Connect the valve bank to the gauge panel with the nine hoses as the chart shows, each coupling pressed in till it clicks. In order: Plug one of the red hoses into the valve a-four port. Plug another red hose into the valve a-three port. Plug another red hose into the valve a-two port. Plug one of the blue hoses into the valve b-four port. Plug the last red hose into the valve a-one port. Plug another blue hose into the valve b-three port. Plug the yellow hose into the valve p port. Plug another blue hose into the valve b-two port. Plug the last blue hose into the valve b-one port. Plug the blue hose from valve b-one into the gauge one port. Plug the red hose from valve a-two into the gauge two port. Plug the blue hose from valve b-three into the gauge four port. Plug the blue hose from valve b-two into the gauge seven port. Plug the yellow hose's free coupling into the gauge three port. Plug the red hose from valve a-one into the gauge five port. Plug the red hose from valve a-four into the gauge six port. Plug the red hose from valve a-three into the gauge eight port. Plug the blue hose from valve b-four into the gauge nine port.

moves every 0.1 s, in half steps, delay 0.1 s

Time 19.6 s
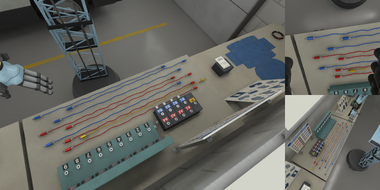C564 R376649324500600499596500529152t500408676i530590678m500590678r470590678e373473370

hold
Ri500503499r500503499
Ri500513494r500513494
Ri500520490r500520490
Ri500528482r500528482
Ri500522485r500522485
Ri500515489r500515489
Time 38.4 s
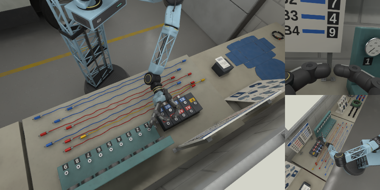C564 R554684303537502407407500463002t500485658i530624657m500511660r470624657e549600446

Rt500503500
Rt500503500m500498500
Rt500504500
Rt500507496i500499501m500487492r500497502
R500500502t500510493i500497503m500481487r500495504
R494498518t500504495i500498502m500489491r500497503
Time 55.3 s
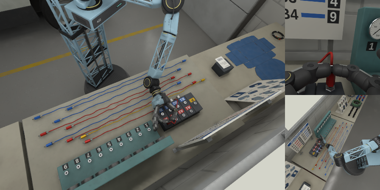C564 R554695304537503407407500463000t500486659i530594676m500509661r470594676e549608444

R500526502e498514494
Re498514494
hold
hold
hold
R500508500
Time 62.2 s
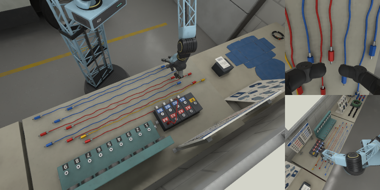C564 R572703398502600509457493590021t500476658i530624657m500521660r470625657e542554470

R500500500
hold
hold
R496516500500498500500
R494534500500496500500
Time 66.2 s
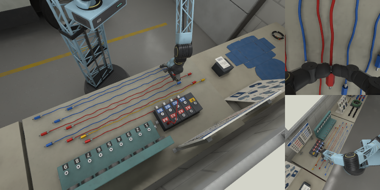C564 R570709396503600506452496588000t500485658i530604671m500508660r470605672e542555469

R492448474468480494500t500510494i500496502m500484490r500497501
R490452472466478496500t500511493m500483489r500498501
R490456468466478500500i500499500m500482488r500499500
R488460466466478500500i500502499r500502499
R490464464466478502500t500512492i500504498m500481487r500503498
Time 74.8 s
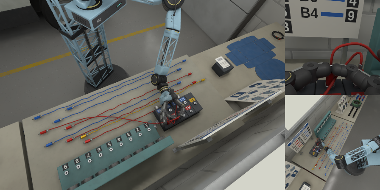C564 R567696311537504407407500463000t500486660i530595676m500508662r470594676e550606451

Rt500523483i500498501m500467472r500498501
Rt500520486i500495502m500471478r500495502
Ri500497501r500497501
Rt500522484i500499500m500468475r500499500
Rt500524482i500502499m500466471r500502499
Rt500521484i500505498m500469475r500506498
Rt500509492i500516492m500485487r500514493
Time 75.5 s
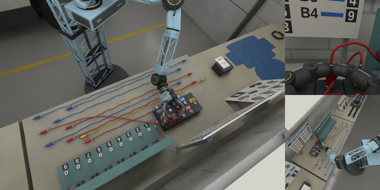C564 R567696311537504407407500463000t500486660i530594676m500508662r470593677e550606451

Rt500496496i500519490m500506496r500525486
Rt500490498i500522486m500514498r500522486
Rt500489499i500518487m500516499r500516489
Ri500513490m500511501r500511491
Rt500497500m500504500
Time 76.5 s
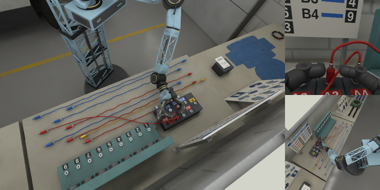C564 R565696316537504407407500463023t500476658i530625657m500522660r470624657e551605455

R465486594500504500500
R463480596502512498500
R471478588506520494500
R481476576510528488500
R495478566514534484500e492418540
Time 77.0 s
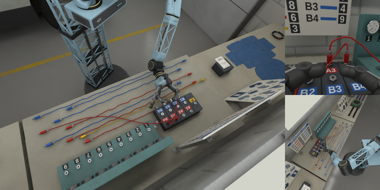C564 R557691338527507404404505474022t500476658i530625657m500522660r470625657e552593471

R511482564516534480500e488414526
R525488562518532480500e486418514
R531492558522530478500
R534492552524530478500
R536496550524530478500
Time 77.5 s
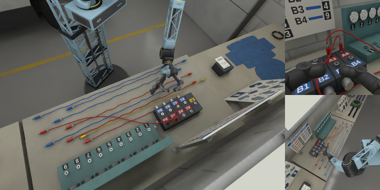C564 R561689354503520402403524502022t500476658i530625657m500522660r470625657e548573475

R538498546526528480500
R538498544528526480500
R536496542530526480500
R536498542530524482500
R538498542530522482500
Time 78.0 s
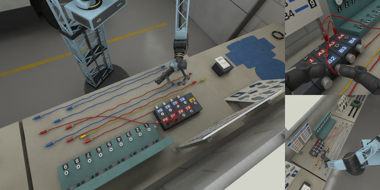C564 R570688365488543410412536529022t500476658i530625657m500522660r470625657e543557467

R536498540532522482500
R536498540534522482500
R534500538534522482500
R536502538534520482500
R536500538534520482500
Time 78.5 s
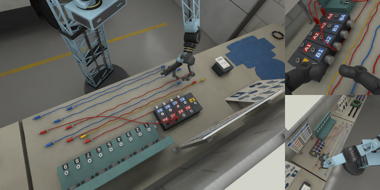C564 R579689376481567428425538554022t500476658i530625657m500522660r470625657e536545455

R534500536536518484500
R534502536536518484500
R534504536536518484500
R534504538536518482500
R534504536538516482500
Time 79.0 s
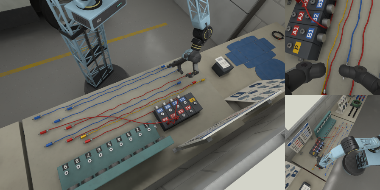C564 R587690387482586453440528575022t500476658i530625657m500522660r470625657e530540439

R534506536538516482500
R534506536538516482500
R534508536538516482500
R534510536538516482500
R534514534538516482500
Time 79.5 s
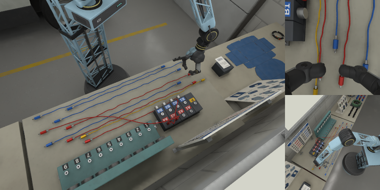C564 R596692397492598483454511588022t500476658i530625657m500522660r470625657e523540422

R534518536536514484500
R536526540534514484500
R536532540528510488500
R528542532518504492500
R520540522
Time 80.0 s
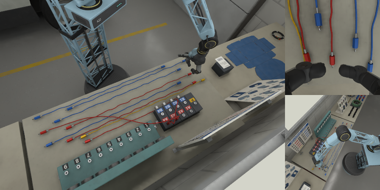C564 R604699407501600507463494593022t500476658i530625657m500522660r470625657e521549409

R510532510504500498500
R504520504
hold
hold
hold
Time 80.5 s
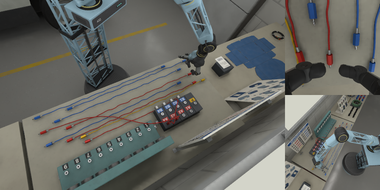C564 R606704408502600509463493592022t500476658i530625657m500522660r470625657e522553408

R500516498500498500500
R500534496500494500500
R500556498500490500500
R500562498498488498500
R498562500
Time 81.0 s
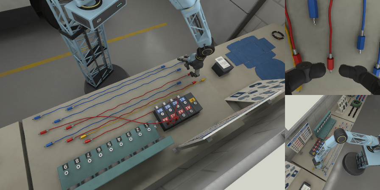C564 R606713408502600509457493590022t500476658i530625657m500522660r470625657e525561406

R500552498500496498500
R500540500500498500500
R498526500
R500512502
hold
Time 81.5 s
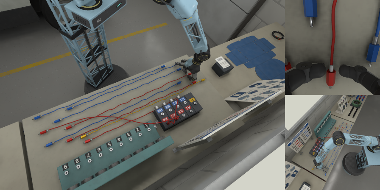C564 R606722408502600508456493589022t500476658i530625657m500522660r470625657e527567406

R500500498
hold
hold
Rt500503500m500497500
Rt500505500m500496500
Rm500496500
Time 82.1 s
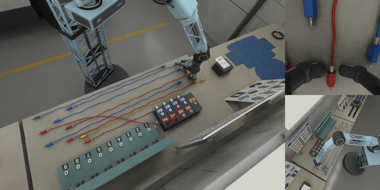C564 R606722408502600508456493589018t500478658i530625657m500520660r470625657e527567406

Rt500504500m500496500
Rt500503500m500496500
Rt500503500m500496500
Rt500503500m500496500
Rt500504500m500496501
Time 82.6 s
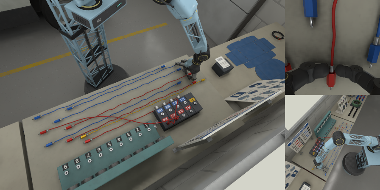C564 R606722408502600508456493589008t500483658i530625657m500514660r470625657e527567406

Rt500504500m500496501
Rt500504500m500495500
Rt500503497i500499501m500494496r500499501
Rt500505496i500496504m500490493r500494505
R500490500t500503497i500495504m500494495r500493506
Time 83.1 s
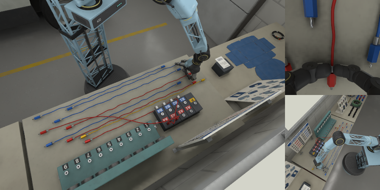C564 R606722408502600508456493589001t500486657i530624658m500510659r470623658e527567406

R498472498t500503499m500494498r500493506
R496448496496496500500t500504498m500493497r500495504
R492432490488490502500i500501499r500496503
R492430488480484504500t500505498i500502499m500492496r500495503
R492438486472480508500t500506497i500501499m500491495r500495504
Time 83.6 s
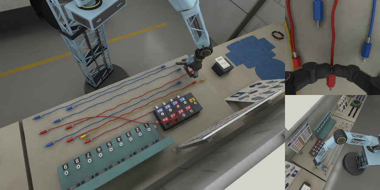C564 R605710406501600501450499587000t500486657i530615666m500509660r470614665e525556410

R490448484468478510500m500490495r500495504
R488452484466478512500t500507497m500489494
R486454480466480512500t500507496i500497502r500499500
R484456476466480512500t500508496m500488493r500502499
R482460474464480512500t500509495i500497502m500487492r500502499
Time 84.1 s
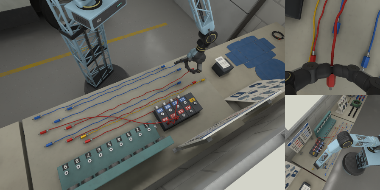C564 R601698401495596474435516574000t500486658i530614666m500509660r470611668e529545428

R482462470464480512500i500497501m500486491r500500499
R478464470464480512500i500498501m500485491r500503497
R478466464462480512500t500510494i500498501m500484490r500503497
R476470462462480514500r500499501
R476474462464482514500t500511494m500483489r500496503
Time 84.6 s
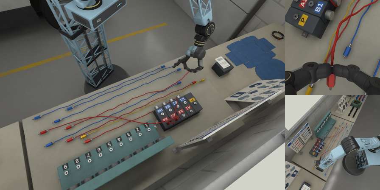C564 R596689392493584446421528555000t500487658i530610668m500510660r470614665e532540446

R474478458464482514500
R470478456462482514500t500511493i500498501m500482488r500497502
R470482456462480514500t500512493m500481488r500497501
R472484454464480514500i500498502m500480487
R470486450464480514500
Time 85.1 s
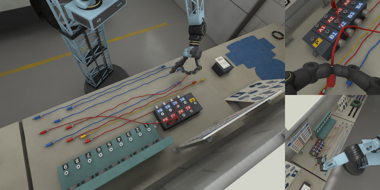C564 R589684381495564423410531532000t500487658i530608669m500510660r470607669e536543461

R468486448464480514500t500513492i500498501m500479486r500499501
R468488450466480516500t500513491i500497501m500478485
R470488448466480516500
R468492444466478514500t500514491i500499501m500477484r500498501
R469492442466476514500
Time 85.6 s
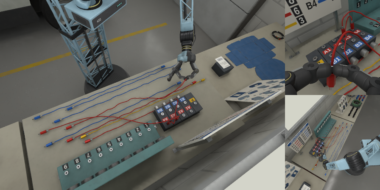C564 R582680367503540408403525507000t500487658i530606670m500510660r470606670e541552473

R467494440468476516500t500515490i500498501m500476482r500498501
R467494436470476516500
R469496432470474514500t500516489i500498501m500474481r500498501
R471498430470472514500
R477502424472472514500i500498501m500473480r500498502
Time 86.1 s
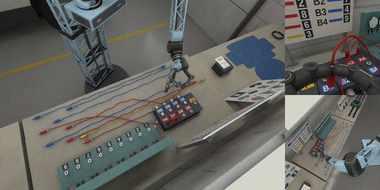C564 R575678351520517404402511482000t500487658i530603672m500510660r470604672e547568477

R483504418474470512500
R495508410478474508500t500517488i500498501m500472479r500497501
R511516402484480504500
R525524398490488500500t500518487i500498501m500471477e507568420
R533530406r500499501e501556420
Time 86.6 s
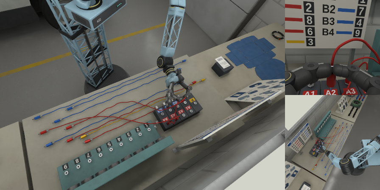C564 R576681329537503407407500463000t500487658i530601673m500510660r470600673e551587464

R529532428t500519486i500498501m500470476r500499501
R522532456t500520486i500498501m500469476r500498501
R512530478i500498501m500468475r500498501
R504522490t500521485i500498501m500468474r500498501
R500514496t500519487i500496502m500471478r500497502
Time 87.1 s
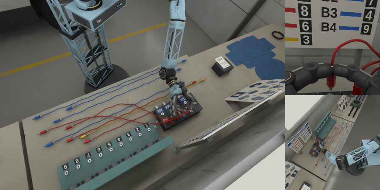C564 R581688318537503407407500463000t500487658i530599674m500509661r470598674e551596454

Rt500516490i500492504m500475483r500492503
Rt500512492i500492504m500480487r500492503
R500500500t500511493i500495502m500481488r500496502
Ri500499500r500501500
hold
Ri500502499r500502499
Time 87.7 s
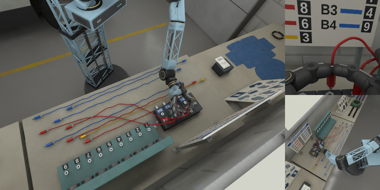C564 R581689318537503407407500463000t500487658i530592677m500509661r470592677e551597454

R502506498
R502512498
R502516498500500502500
R500514500
R500514500
R500516500
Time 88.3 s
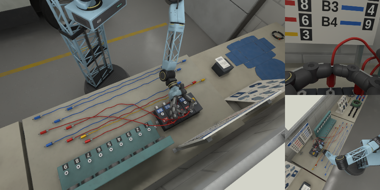C564 R581692318537503407407499463000t500487658i530593676m500509661r470594677e551599454

R500516500
R500514500
R500510500t500513492i500501500m500480487r500501500
R500508500502500500500t500515490m500477484
Rt500517489m500473481
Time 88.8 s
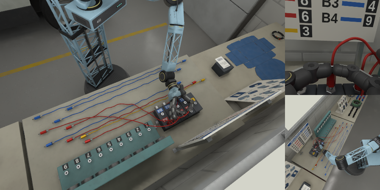C564 R581694318537503407407499463000t500487658i530595676m500509661r470594676e551601453

Rt500519487m500471478
Rt500521485m500468474
R500506500t500523483m500465471
R500514500
R498520500
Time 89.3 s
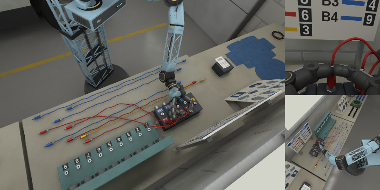C564 R581695318537503407407500463000t500488659i530595676m500510661r470595677e551602453

R498526500
R498526500
R498524500
hold
hold
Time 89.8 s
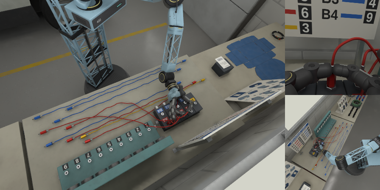C564 R581697318537503407407500463000t500488658i530595676m500510661r470595677e551604453

hold
R500510500
R500502500
R500498500
R500496500
Rt500521484i500499500m500466473r500499500
Rt500518487i500497501m500470478r500498501
Rt500520486i500498501m500468476r500499500
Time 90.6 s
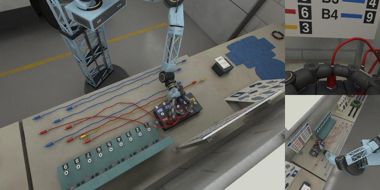C564 R581696318537504407407500463000t500488659i530594676m500510661r470593677e551603453

Rt500522484i500499500m500466472
Rt500523483m500465471
Rt500520485i500503499m500468474r500504498
Rt500508493i500513493m500484487r500515492
Rt500493500i500525485m500504497r500522487
Rt500488499m500512499r500521487
Rt500487500i500516489m500514500r500525483
Rt500491500i500510493m500512501r500525481
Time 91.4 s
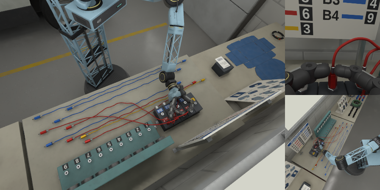C564 R583696318538503408408501462016t500479658i530618662m500519660r470605671e551603453

Rt500496500m500504500r500525480
Ri500504497r500526478
R482502508t500501500m500498500r500528475
R472502524r500529473
R462500548r500529473e504484534
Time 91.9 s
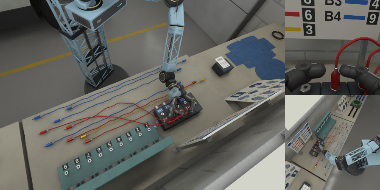C564 R581696320538503408408501462023t500476657i530625657m500522660r470626656e551602455

R467494574r500505495e504472550
R471488588502502502500r500494506
R467484592508504500500r500492508
R469470578516508496500r500494506
R475470562526512490500r500497503
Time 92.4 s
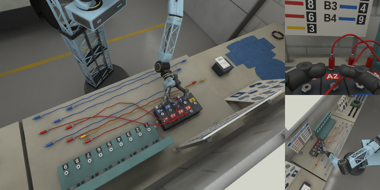C564 R573692339536508407407503464022t500477658i530625657m500522660r470626655e551590468

R482472548532514486500
R486472542534516484500
R486474540534516482500
R488476542532516482500
R488480542532514482500
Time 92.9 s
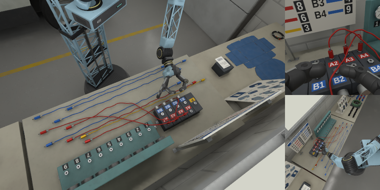C564 R569685350528528408405524479022t500477658i530625657m500522660r470625657e545564468

R490482544534514482500
R488484546534514482500e460404476
R490488546534514484500
R488492546534516484500
R490494548536516484500
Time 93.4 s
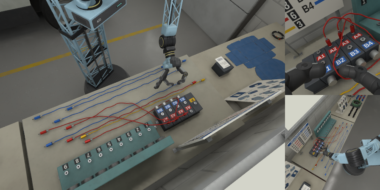C564 R566682362523549416409542500022t500477658i530625657m500522660r470625657e536542464

R490496550536516486500
R490496548534514486500
R490498550534514486500
R488498550534516486500
R490500550536518488500
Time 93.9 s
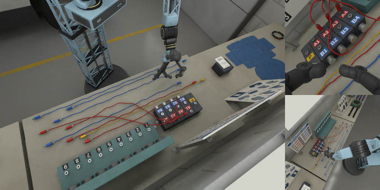C564 R563682375520568430417550525022t500477658i530625657m500522660r470625657e525527459

R490502550536518488500
R490502550536518490500
R488504550536518490500
R490506552536518492500
R490508554536518494500
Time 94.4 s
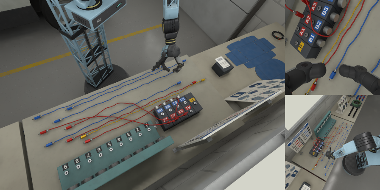C564 R561682388518584449428546552022t500477658i530625657m500522660r470625657e517518457

R490506548530516496500e490488520
R494506538524512496500e488488496
R494506526518510498500e482488468
R494508522516508498500
R494508524516508500500
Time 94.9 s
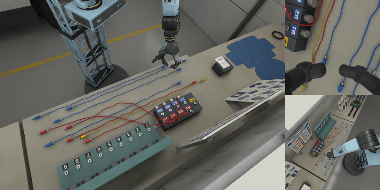C564 R560684397516592465436537568022t500477658i530625657m500522660r470625657e513515455

R492508528518508500500
R492508528520512500500e459490404
R492510530522512500500e463496414
R494512538524512500500e465502414
R492516542528514502500e465508408
